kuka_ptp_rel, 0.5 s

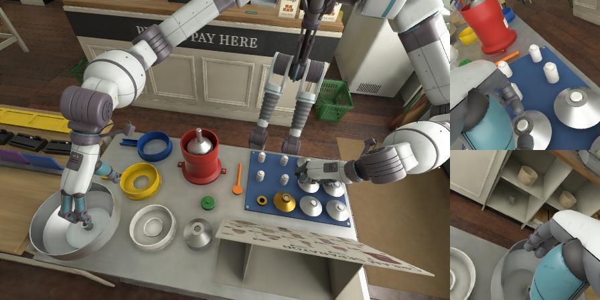R joints 69 44 -39 81 -135 65 -160, 875 -382 157, 0 0 -100, 100 3 0, 107, tips 21 -6 153, 30 121 154, 6 121 155. L joints 39 50 -35 113 82 -72 -42, 500 177 37, -16 -3 -99, -16 99 0, 18, tips 24 -32 133, 25 -85 135, 9 -54 93. Torso joints 486. Camera 1017 26 712, -60 -22 -77, -37 93 3

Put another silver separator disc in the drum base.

R: PTP_REL {A1 0.01, A2 -0.02, A3 -0.01, A4 -0.05, A5 0.00, A6 -0.01, A7 -0.02}
R: GRIP(106.5)
L: PTP_REL {A1 0.03, A2 -0.04, A3 -0.05, A4 -0.06, A5 -0.02, A6 0.01, A7 -0.02}
L: GRIP(10.5)
L: SET_thumb({thumb_x -0.1, thumb_y -4.9, thumb_z 0.0})
L: SET_index({index_x 1.0, index_y 5.3, index_z 0.1})
